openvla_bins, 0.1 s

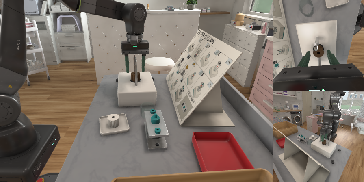R -5 -95 794, 1 89 46, -100 4 -5, 56. Base. Camera 413, -2 -88 -47

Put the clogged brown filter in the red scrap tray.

128 133 131 128 128 128 130 128 128 128
